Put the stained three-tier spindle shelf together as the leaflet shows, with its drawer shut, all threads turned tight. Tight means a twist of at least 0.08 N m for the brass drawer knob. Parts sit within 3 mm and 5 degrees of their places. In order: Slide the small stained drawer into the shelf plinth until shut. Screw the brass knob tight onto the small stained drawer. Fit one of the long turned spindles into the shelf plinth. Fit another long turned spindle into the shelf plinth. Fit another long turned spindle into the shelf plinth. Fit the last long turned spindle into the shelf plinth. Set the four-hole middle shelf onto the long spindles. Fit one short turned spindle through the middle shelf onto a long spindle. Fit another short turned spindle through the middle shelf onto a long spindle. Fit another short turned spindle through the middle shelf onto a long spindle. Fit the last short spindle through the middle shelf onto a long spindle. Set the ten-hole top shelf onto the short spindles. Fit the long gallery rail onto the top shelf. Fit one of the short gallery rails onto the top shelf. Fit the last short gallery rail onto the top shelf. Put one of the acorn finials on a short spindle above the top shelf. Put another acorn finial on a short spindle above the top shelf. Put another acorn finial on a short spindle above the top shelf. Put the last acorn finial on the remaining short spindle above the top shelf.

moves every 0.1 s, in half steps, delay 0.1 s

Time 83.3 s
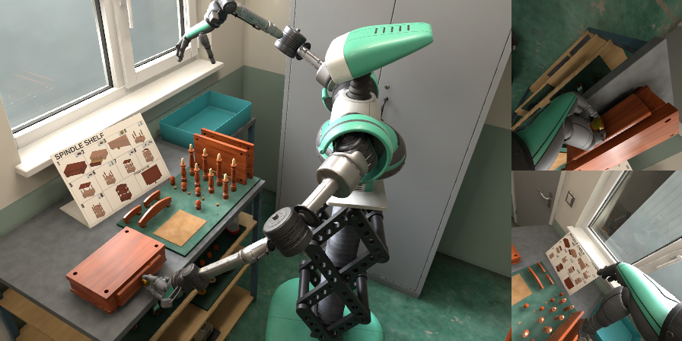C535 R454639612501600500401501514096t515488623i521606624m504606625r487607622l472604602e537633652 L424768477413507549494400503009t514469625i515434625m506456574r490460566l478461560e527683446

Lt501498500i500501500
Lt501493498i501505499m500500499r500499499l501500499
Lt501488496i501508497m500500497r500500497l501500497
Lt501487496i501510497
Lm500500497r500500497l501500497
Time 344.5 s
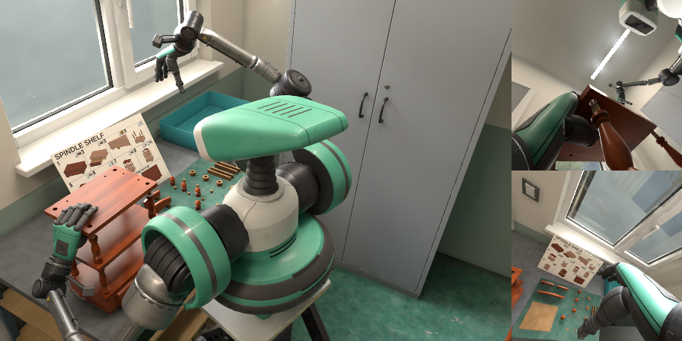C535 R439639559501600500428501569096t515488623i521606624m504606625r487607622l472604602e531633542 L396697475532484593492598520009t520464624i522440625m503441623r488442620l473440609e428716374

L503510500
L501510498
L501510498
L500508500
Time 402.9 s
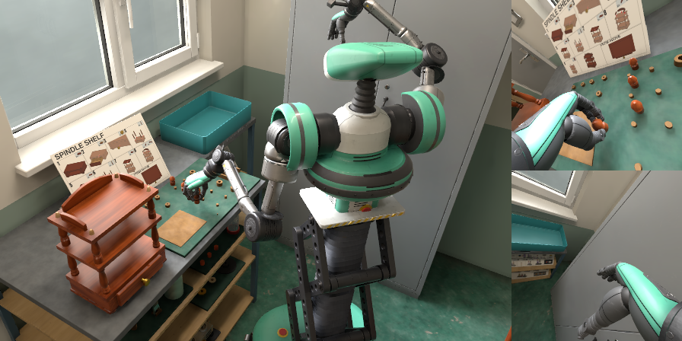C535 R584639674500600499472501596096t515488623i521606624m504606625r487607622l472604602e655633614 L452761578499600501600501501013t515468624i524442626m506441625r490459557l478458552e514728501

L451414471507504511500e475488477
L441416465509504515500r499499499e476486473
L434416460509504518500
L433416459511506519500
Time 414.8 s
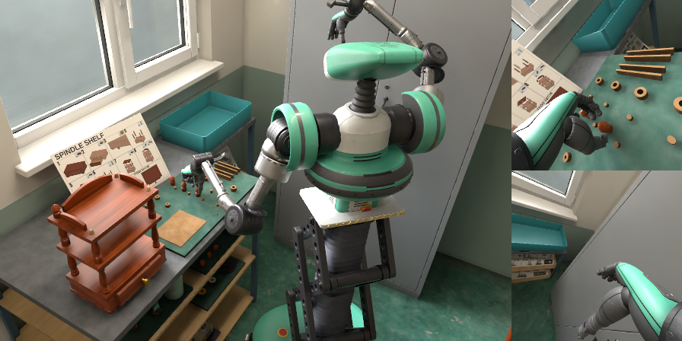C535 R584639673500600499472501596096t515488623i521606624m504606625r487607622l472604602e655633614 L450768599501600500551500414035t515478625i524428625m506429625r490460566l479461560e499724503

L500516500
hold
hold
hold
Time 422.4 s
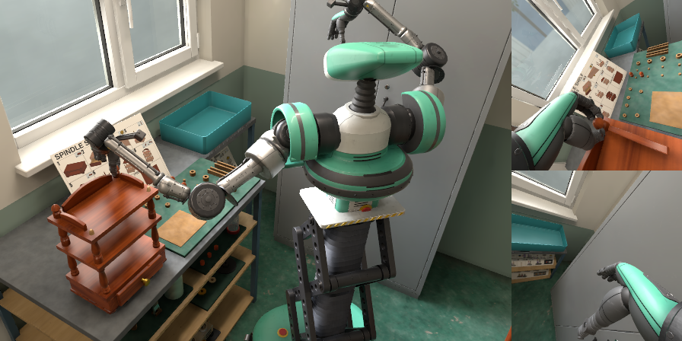C535 R584639674500600499472501596096t515488623i521606624m504606625r487607622l472604602e655633614 L399694522496600504527504404012t514467624i524438625m506442625r490458558l479459552e474684475

L500504500
L501504498
L500500500
Lt501495499
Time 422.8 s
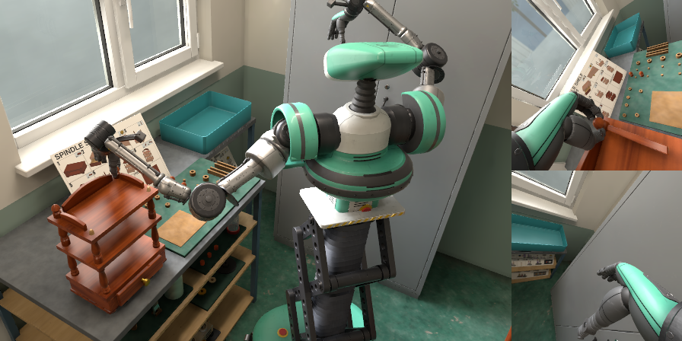C535 R584639673500600499472501596096t515488623i521606624m504606625r487607622l472604602e655633614 L399695522496600504527505404012t515467624i524438625m506442625r490458558l478459553e475684474

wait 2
Ll500500499
hold
Lt501497499
L500498500t500499500i500501500l500500501
Lt500501500i500499500m500499500
L500496500t500501500i500498500m500498500
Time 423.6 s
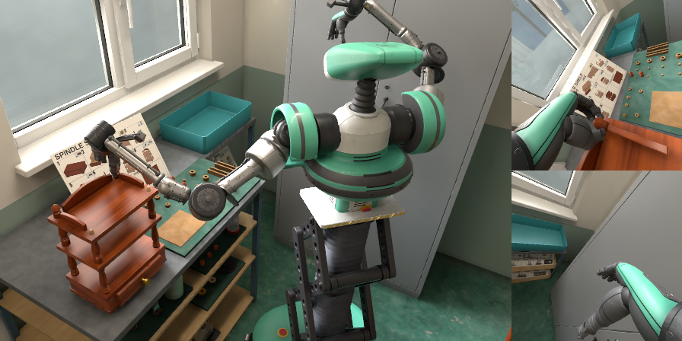C535 R584639673500600499472501596096t515488623i521606624m504606625r487607622l472604602e655633614 L399695522496600504527504404013t515467624i524438625m506442625r490458558l478459552e475684474

Lt500502500i500498500m500497500
L501496498t500503500i500497500m500497500
Lt500506500i500495500m500493500r500500501l501500501
L500496500t500508500i500493500m500490500r500501504l500500502
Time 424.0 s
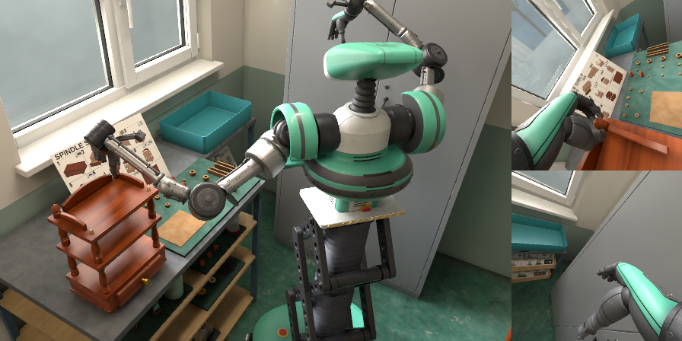C535 R584639673500600499472501596096t515488623i521606624m504606625r487607622l472604602e655633614 L399694522496600504527504404018t515470624i524435625m506439625r490458558l478459553e474684474

L500494500499500502500i500495500r500501505l500500503
L500486500m500495500r500501505l500500503
L502476501r500501503
L502456501i499500500r500500502l500500502
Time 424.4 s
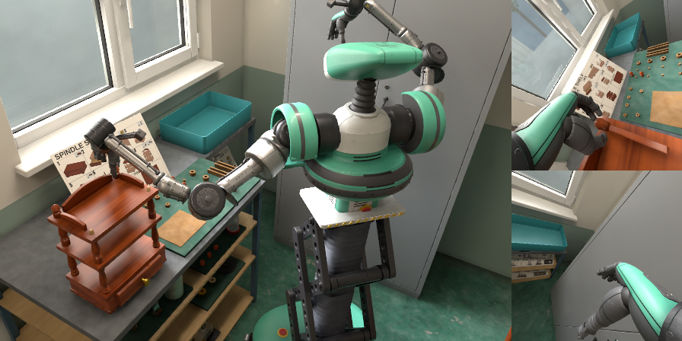C535 R584639673500600499472501596096t515488623i521606624m504606625r487607622l472604602e655633614 L399692522496600503527504404034t515477624i524429625m506429625r490459564l478459557e474683474

L503440503r500500502
L513444513502500501500
L526462526503502505500l501502502
L541498541505502509500
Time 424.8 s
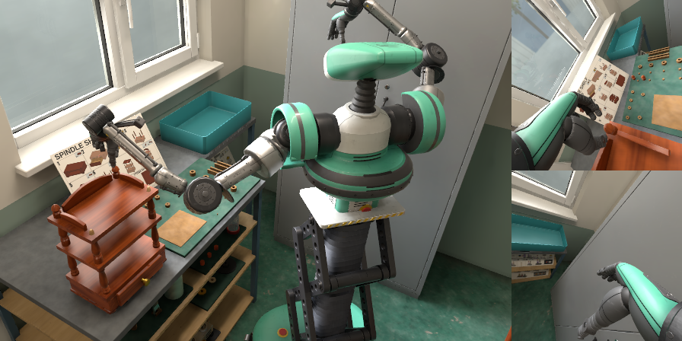C535 R584639673500600499472501596096t515488623i521606624m504606625r487607622l472604602e655633614 L400683523495600504527505404034t515478624i523429625m506429625r490460566l478459558e472680476

L556530555507502511500l501501501e539544477
L565552565508504512500
L567560569507504513500
L566564574509504515500
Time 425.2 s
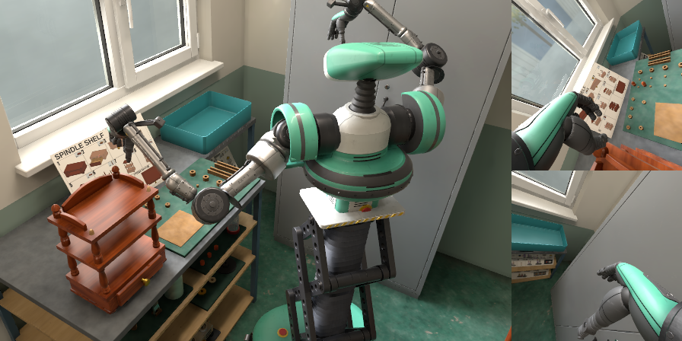C535 R584639673500600499472501596096t515488623i521606624m504606625r487607622l472604602e655633614 L412688536486599508524511404034t515478624i523429625m506429625r490460566l479461560e481691471

L564568574508502512500
L555568575508502509500
L544570576508502509500
L533572578507500508500
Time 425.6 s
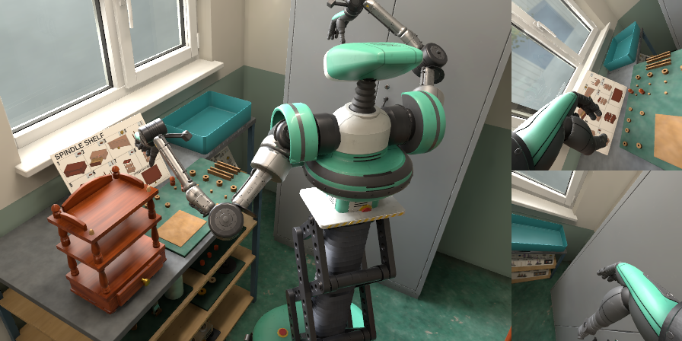C535 R584639673500600499472501596096t515488623i521606624m504606625r487607622l472604602e655633614 L423702551478597513522518404034t515478624i523429625m506429625r490460566l479461560e490700470

L524574578503500505500e509514508
L516574582502498501500
L506574585
L502576587498496496500
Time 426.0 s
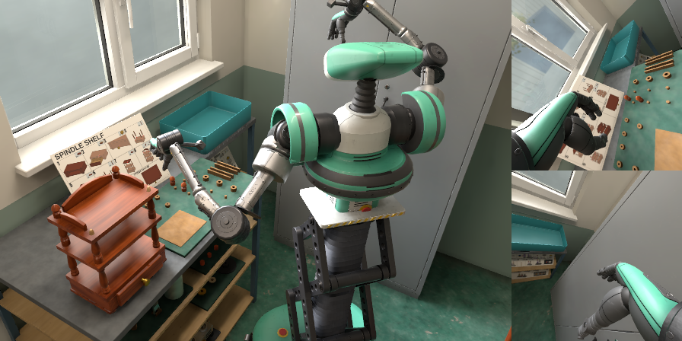C535 R584639673500600499472501596096t515488623i521606624m504606625r487607622l472604602e655633614 L428715565475596515522520404034t515478624i523429625m506429625r490460566l479461560e490702472

L501574588496496492500
L504572591493498489500
L509572592493498487500
L511570591491498482500
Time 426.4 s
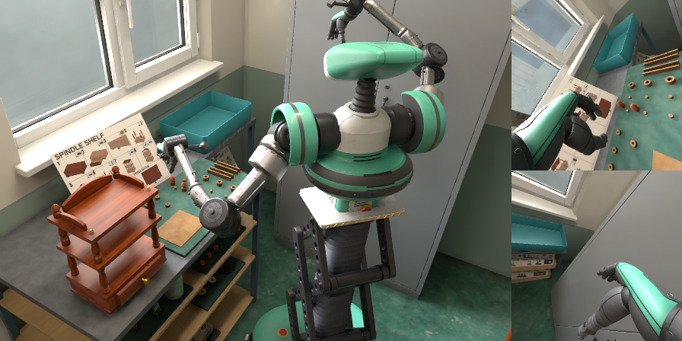C535 R584639673500600499472501596096t515488623i521606624m504606625r487607622l472604602e655633614 L429731584480597511525516404034t515478624i523429625m506429625r490460566l479461560e482702482

L514570585489498481500
L512570574490498484500
L511574563491498485500
L508572545494500488500
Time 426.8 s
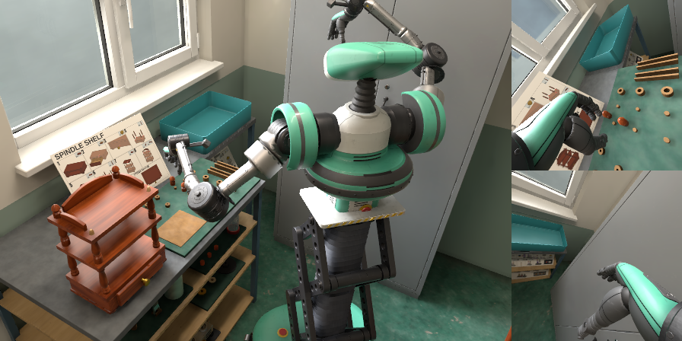C535 R584639674500600499472501596096t515488623i521606624m504606625r487607622l472604602e655633614 L433747602494600502527504404034t515478624i523429625m506429625r490460566l479461560e472702501

L506568531496500492500
L503552515
L501534506
L498516499
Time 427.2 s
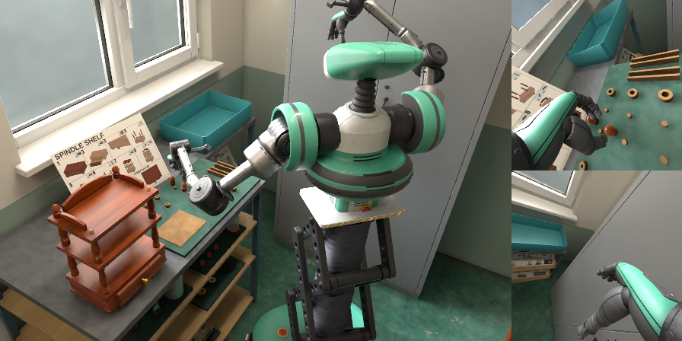C535 R584639674500600499472501596096t515488623i521606624m504606625r487607622l472604602e655633614 L435760608499600500527500404034t515478624i523429625m506429625r490460566l479461560e473706508

L498506499500500500500
hold
hold
hold
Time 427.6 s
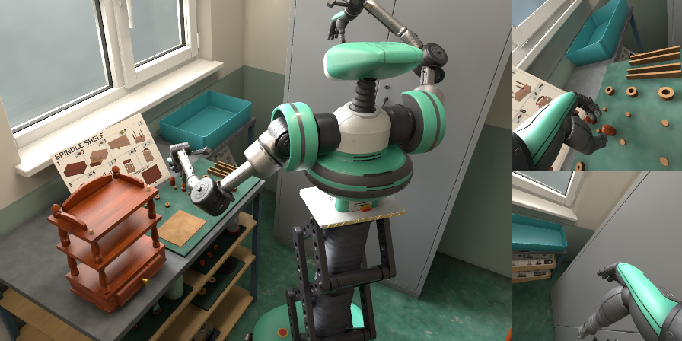C535 R584639674500600499472501596096t515488623i521606624m504606625r487607622l472604602e655633614 L435761608499600500527500404034t515478624i523429625m506429625r490460566l479461560e474706508

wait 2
L500510497
L498522496500498497500
L497536495
L497542497
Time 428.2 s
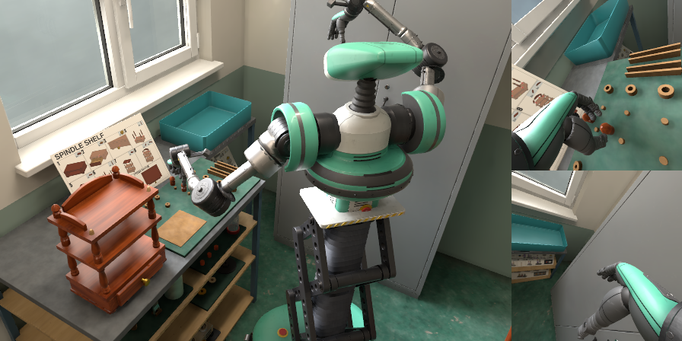C535 R584639673500600499472501596096t515488623i521606624m504606625r487607622l472604602e655633614 L435764608500600500528500404034t515478624i523429625m506429625r490460566l479461560e474707508

L498540499
L500528500
L500514500
hold
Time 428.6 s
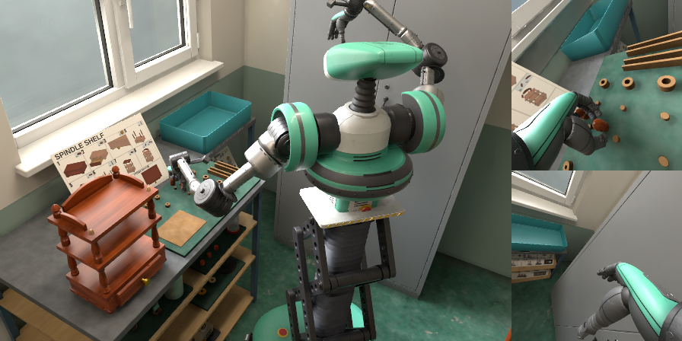C535 R584639674500600499472501596096t515488623i521606624m504606625r487607622l472604602e655633614 L434772607500600500528499404034t515478624i523429625m506429625r490460566l479461560e476709510

hold
hold
Lt500495500i500504500m500505500
hold
Li500504500m500505500
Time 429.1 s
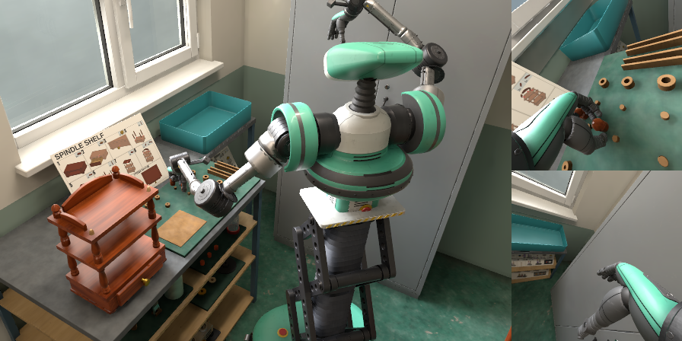C535 R584639674500600499472501596096t515488623i521606624m504606625r487607622l472604602e655633614 L434772607500600500528500404029t515475624i523431625m506431625r490460566l479461560e476709510

Lt500496500i500504500m500505500
Li500504500m500505500
Lt500496500i500504500m500505500
Lt500496500i500504500m500505500
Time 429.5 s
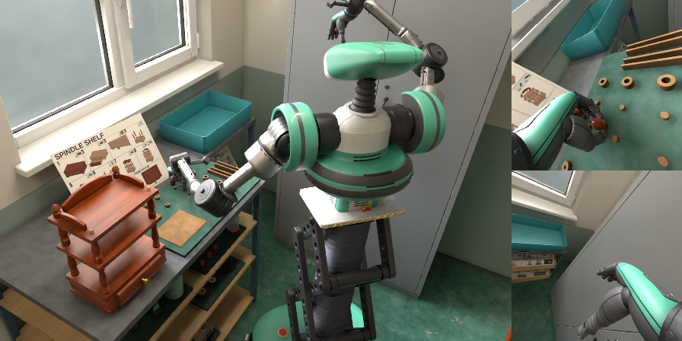C535 R584639674500600499472501596096t515488623i521606624m504606625r487607622l472604602e655633614 L434772607500600500528500404018t515470624i523436625m506438625r490460566l479461560e476709510

Lt500501500i500505500m500505500
Lt500498499i500501499m500501499
Lt501492498i500502499m500502498r500500498l500500498
Lt501489497r500500497
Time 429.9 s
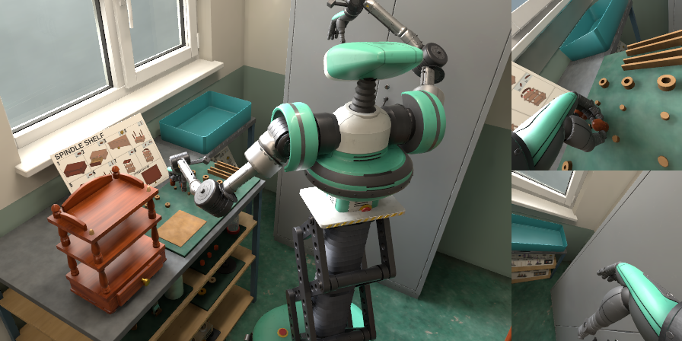C535 R584639674500600499472501596096t515488623i521606624m504606625r487607622l472604602e655633614 L434772607500600500528500404017t515471624i524438625m506440625r490460566l479461560e476709510

Lt501491498i499503499r500500497l501500497
Li499504499m500503499r500500497
Lm500504499r500500497l501499497
Lr500500497
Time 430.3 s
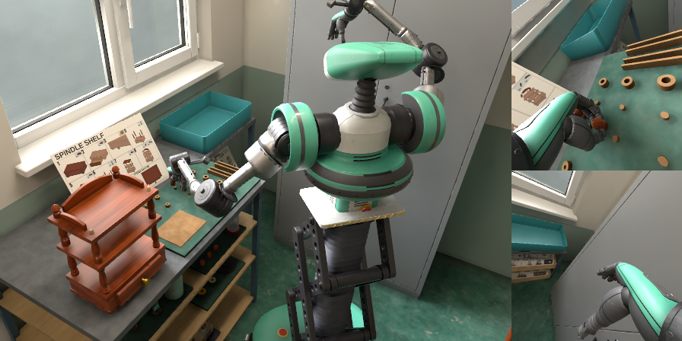C535 R584639674500600499472501596096t515488623i521606624m504606625r487607622l472604602e655633614 L434772607500600500528500404015t515468624i524437625m506440625r490460562l479461556e476709510

hold
Lr500500497l500500498
L500494500
L500484500
L500464497503500500500r499499498l500499498
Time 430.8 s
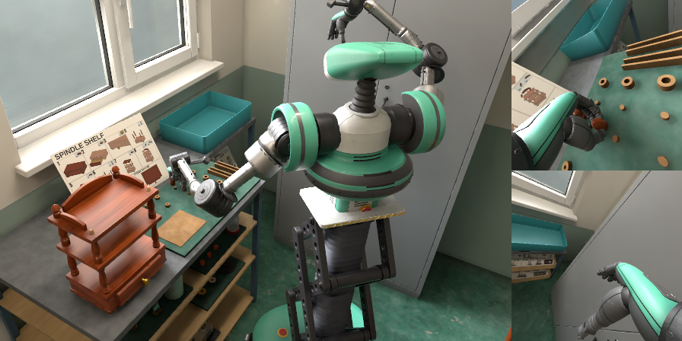C535 R584639674500600499472501596096t515488623i521606624m504606625r487607622l472604602e655633614 L434771607500600500528500404015t515469624i524437625m506440625r491460559l479460553e476709510

L499444494
L500426487504496498500
L497414475507488498500r500498499l500499499
L495410458511480496500
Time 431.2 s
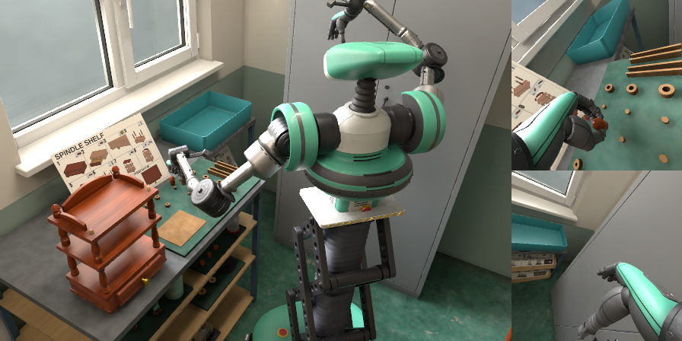C535 R584639674500600499472501596096t515488623i521606624m504606625r487607622l472604602e655633614 L434759606501600502530502405015t515469624i524438625m506440625r490459557l479459551e473705503

L494410444515474494500
L493410435518468494500e534506432
L492412430519466492500
L492412427519466492500
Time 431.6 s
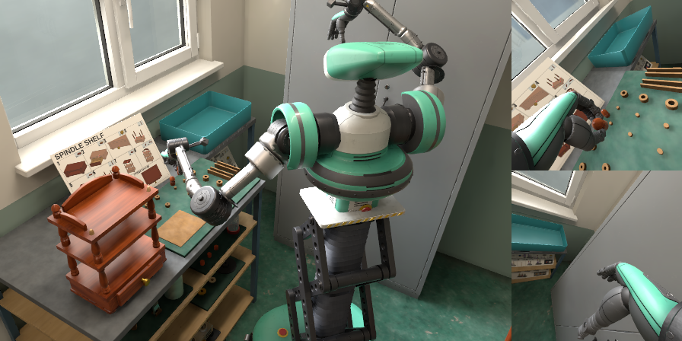C535 R584639673500600499472501596096t515488623i521606624m504606625r487607622l472604602e655633614 L433740595502599514548511413015t515469624i524438625m506440625r490458556l478458551e479705489

L491412428518466494500
L492412430518466494500
L492412430519466492500
L491414428519466492500
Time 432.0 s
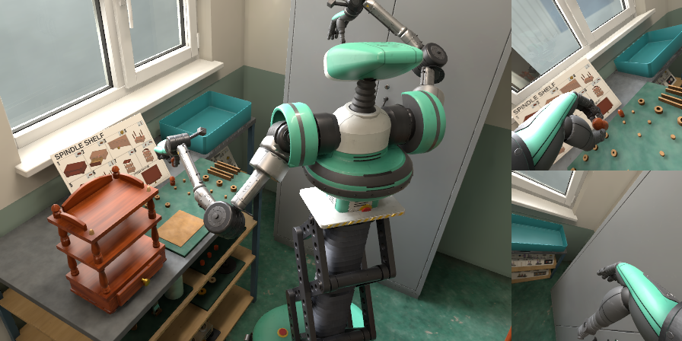C535 R584639673500600499472501596096t515488623i521606624m504606625r487607622l472604602e655633614 L431724582502596527566519427015t515469624i524438625m506440625r490458556l478458551e487708482

L490416426516466493500
L487422423513466493500
L483426419511464493500
L477432417506464492500
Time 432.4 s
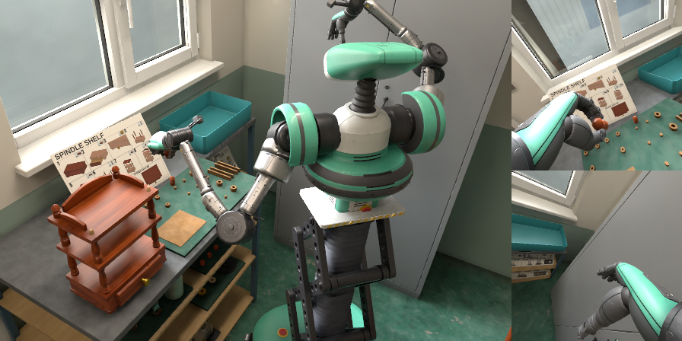C535 R584639673500600499472501596096t515488623i521606624m504606625r487607622l472604602e655633614 L429706568498592539582523448015t515469624i524438625m506440625r490458556l478458551e495710478

L474436415505466491500
L471442412500466490500
L467446407496466489500e479476488
L462450403493466489500e473468486
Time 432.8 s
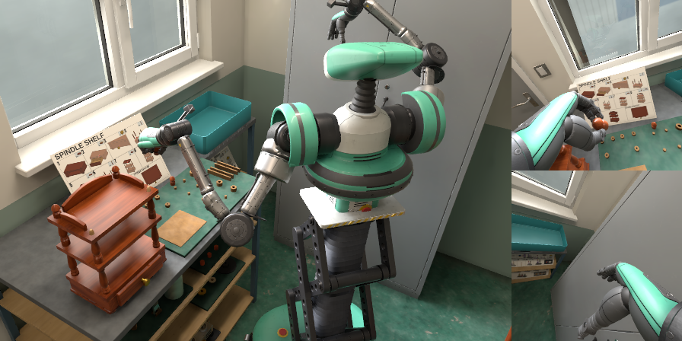C535 R584639673500600499472501596096t515488623i521606624m504606625r487607622l472604602e655633614 L424693550494591541593520470015t515469624i524438625m506440625r490458556l478458551e495710477

L459452401492466491500e470466486
L459456401490466490500e468464489
L459456401490466490500e466462491
L461458402490464490500e468458489
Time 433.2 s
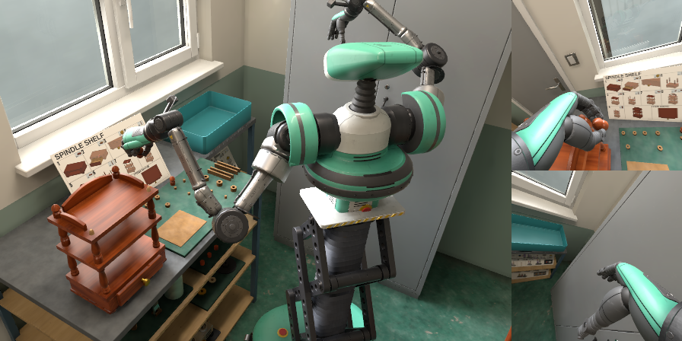C535 R584639673500600499472501596096t515488623i521606624m504606625r487607622l472604602e655633614 L415682528491594534599511496015t515469624i524438625m506440625r490458556l478458551e487701474

L463464399489464488500e473460489
L467470397488466490500e479460488
L470476394488466490500e486464486
L474484392486464492500e491466482
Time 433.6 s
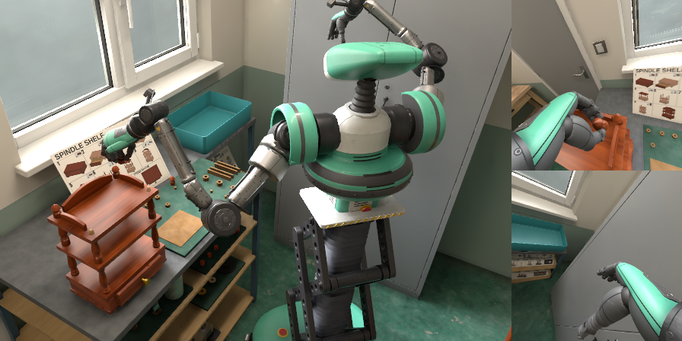C535 R584639674500600499472501596096t515488623i521606624m504606625r487607622l472604602e655633614 L408675510490596526599506516015t515469624i524438625m506440625r490458556l478458551e483695472

L478490393485464490500
L482496391482464491500
L485502388482464491500
L488510390481466492500
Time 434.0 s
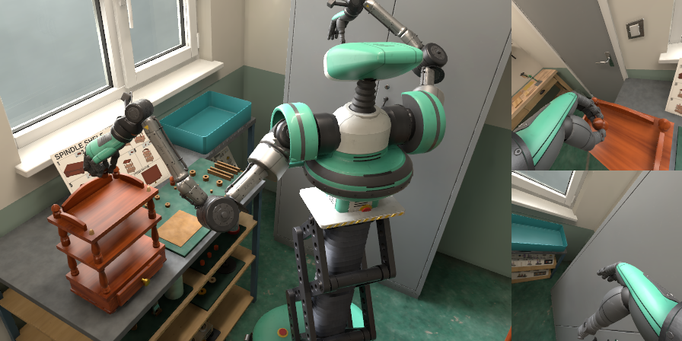C535 R584639674500600499472501596096t515488623i521606624m504606625r487607622l472604602e655633614 L403672485492599512591502542015t515469624i524438625m506440625r490458556l478458551e482688468

L491518400482468493500e515484478
L492528414485472493500e516488480
L495536429489478494500
L496544448491484495500
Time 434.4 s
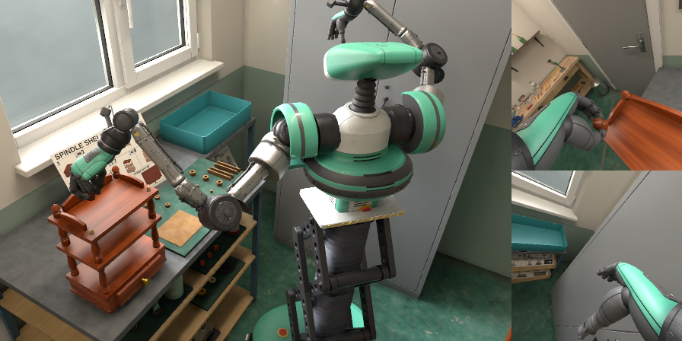C535 R584639673500600499472501596096t515488623i521606624m504606625r487607622l472604602e655633614 L401675467495600501581503558015t515469624i524438625m506440625r490458556l478458551e484685465

L498552468494490498500
L498550483496494499500
L499540494
L501524498
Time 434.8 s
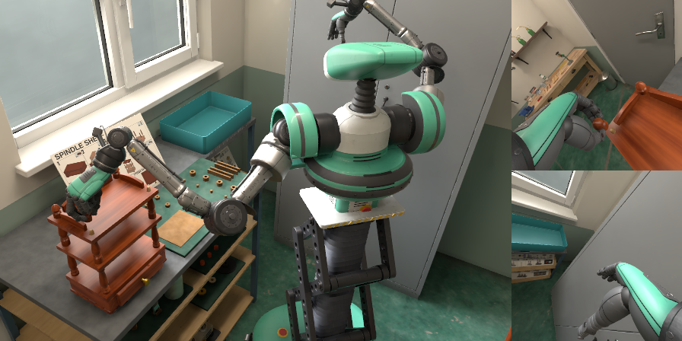C535 R584639673500600499472501596096t515488623i521606624m504606625r487607622l472604602e655633614 L400686459498600496576504565015t515469624i524438625m506440625r490458556l478458551e488689464

hold
L500500500
hold
hold
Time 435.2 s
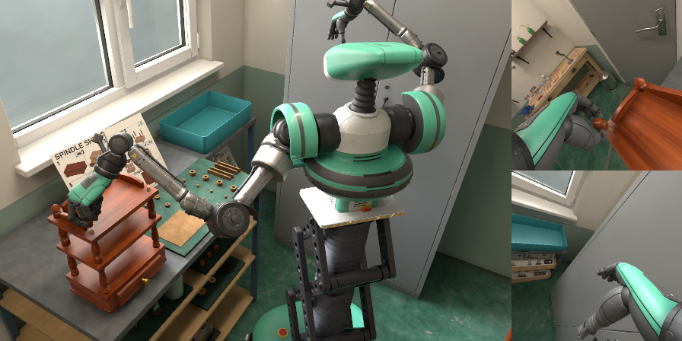C535 R584639673500600499472501596096t515488623i521606624m504606625r487607622l472604602e655633614 L400688459498600496576504565015t515469624i524438625m506440625r490458556l478458551e489690464

L500500500
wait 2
L500500500504500498500
L501500498507500495500
L500500497509500492500
L500502497510500490500
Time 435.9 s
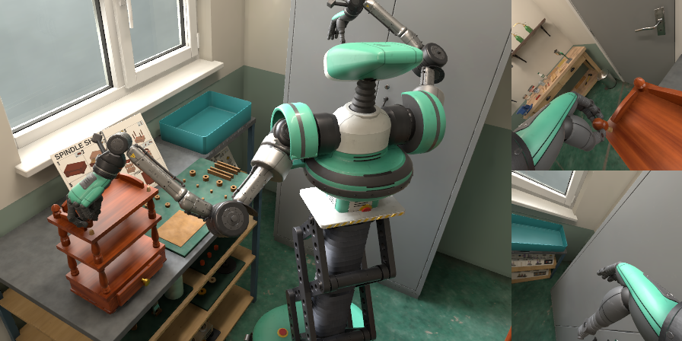C535 R584639673500600499472501596096t515488623i521606624m504606625r487607622l472604602e655633614 L401689459500600499576501565015t515469624i524438625m506440625r490458556l478458551e488689464

L500502500511500493500
L500500500508500496500
L500498500505500497500
L500498500501500498500
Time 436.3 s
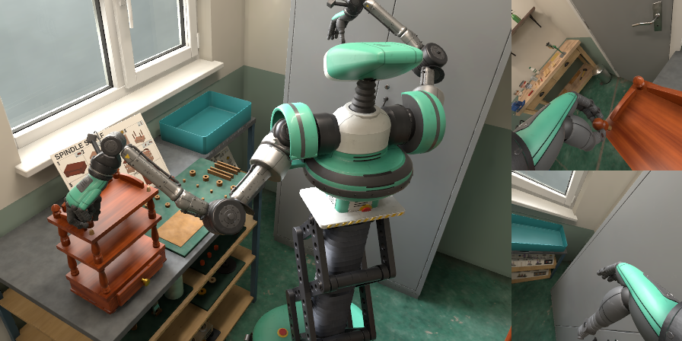C535 R584639673500600499472501596096t515488623i521606624m504606625r487607622l472604602e655633614 L401689459505600506576493565015t515469624i524438625m506440625r490458556l478458551e486688465

L500500500
hold
hold
hold
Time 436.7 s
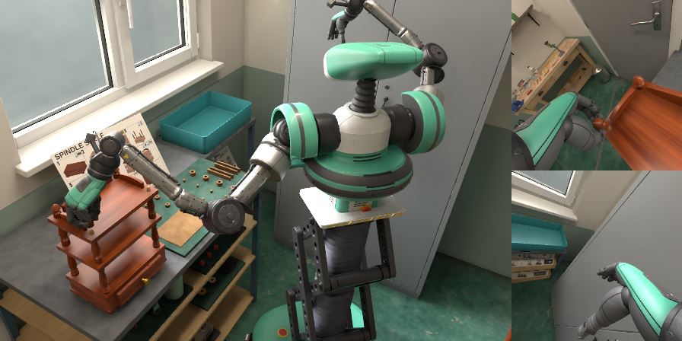C535 R584639673500600499472501596096t515488623i521606624m504606625r487607622l472604602e655633614 L401689459505600506576492565015t515469624i524438625m506440625r490458556l478458551e486688465

hold
L500502500
L501506498
L503510500
L502510501
L500510500
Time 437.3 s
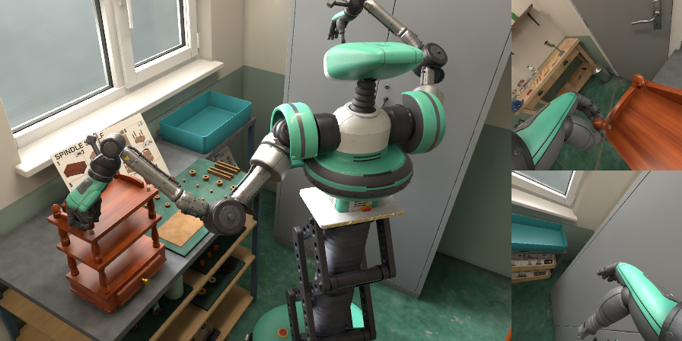C535 R584639673500600499472501596096t515488623i521606624m504606625r487607622l472604602e655633614 L401691459505600506576492565015t515469624i524438625m506440625r490458556l478458551e487689465

L500510500
L500512500
L500512500
L500512500
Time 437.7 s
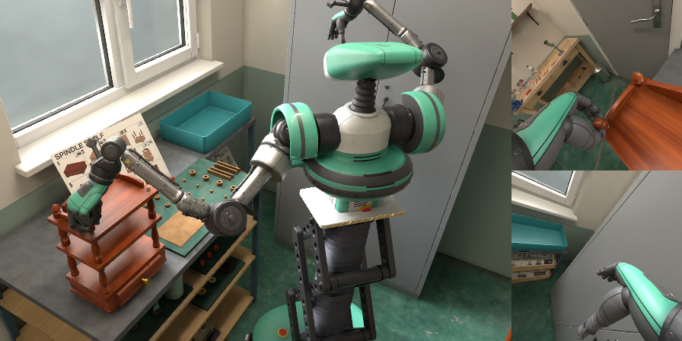C535 R584639673500600499472501596096t515488623i521606624m504606625r487607622l472604602e655633614 L401693459505600506576492565015t515469624i524438625m506440625r490458556l478458551e487690465

L500510500
L500508500
L500506500e507498495
L502506501
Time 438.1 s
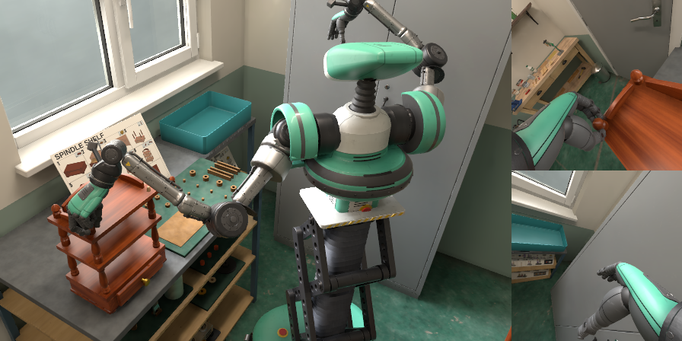C535 R584639673500600499472501596096t515488623i521606624m504606625r487607622l472604602e655633614 L401695459505600506576492565015t515469624i524438625m506440625r490458556l478458551e488691465

L503506500
L501506498t500493498i499505498m500503499
L500504500
L500500500
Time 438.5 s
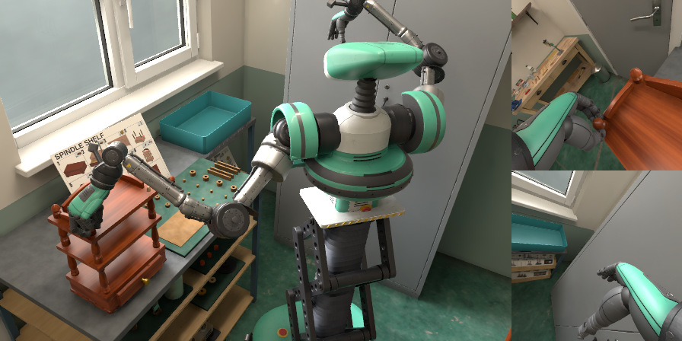C535 R584639674500600499472501596096t515488623i521606624m504606625r487607622l472604602e655633614 L401696459505600506576493565015t515469624i524438625m506441625r490458556l478458551e489691464

hold
hold
hold
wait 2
Li499504499m500502499
